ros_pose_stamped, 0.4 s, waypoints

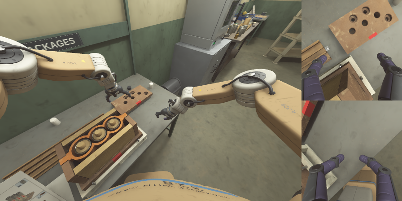R 479 -115 88, 31 27 -91, -17 -93 -33, 34, tips 0 -26 146, 0 25 147. L 565 159 215, 35 -1 -94, 18 -98 8, 118, tips 0 68 146, 0 -67 146. Base. Camera 97 -7 688, 67 -5 -74, -8 -100 0
right_pose: {position: {x: 0.4786, y: -0.1151, z: 0.0878}, orientation: {x: -0.972, y: 0.108, z: -0.143, w: 0.153}}
right_gripper: {position: 0.0344}
right_thumb: {thumb_x: 0.0000, thumb_y: -0.0256, thumb_z: 0.1457}
right_index: {index_x: 0.0000, index_y: 0.0254, index_z: 0.1467}
left_pose: {position: {x: 0.5646, y: 0.1587, z: 0.2154}, orientation: {x: 0.979, y: 0.096, z: 0.177, w: 0.022}}
left_gripper: {position: 0.1182}
left_thumb: {thumb_x: 0.0000, thumb_y: 0.0678, thumb_z: 0.1464}
left_index: {index_x: 0.0000, index_y: -0.0671, index_z: 0.1465}
base: {forward: 0.0000, left: 0.0000, turn_left: 0.000}

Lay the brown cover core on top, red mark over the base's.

right_pose: {position: {x: 0.4788, y: -0.1159, z: 0.0875}, orientation: {x: -0.972, y: 0.108, z: -0.143, w: 0.153}}
right_gripper: {position: 0.0340}
right_thumb: {thumb_x: 0.0000, thumb_y: -0.0257, thumb_z: 0.1457}
right_index: {index_x: 0.0000, index_y: 0.0252, index_z: 0.1468}
left_pose: {position: {x: 0.5648, y: 0.1578, z: 0.2152}, orientation: {x: 0.979, y: 0.096, z: 0.177, w: 0.021}}
left_gripper: {position: 0.1180}
left_thumb: {thumb_x: 0.0000, thumb_y: 0.0680, thumb_z: 0.1459}
left_index: {index_x: 0.0000, index_y: -0.0670, index_z: 0.1461}
base: {forward: 0.0729, left: -0.0988, turn_left: 0.196}
